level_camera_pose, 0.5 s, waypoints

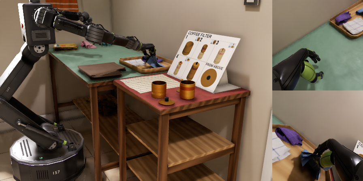R 99 381 1863, 40 86 31, 70 -50 51, 0, tips 16 40 123, 25 54 126, 6 55 125, -10 43 56, -22 42 51. L -309 343 2224, -4 98 -21, -88 -13 -45, 39, tips 15 -20 124, 24 -73 126, 6 -74 125, -10 -40 66, -21 -39 59. Base. Camera 1243, 0 31 95, 100 1 0
R525595716540586531570450551000t500500500i500500500m500500500r500500500l500500500 L423586806496598479412487455039t500500500i500500500m500500500r500500500l500500500 B500500500

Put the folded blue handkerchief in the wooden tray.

R519600713532591525574459554000t502521490i496488495m500490494l501499500 L423586806497598479412487455040
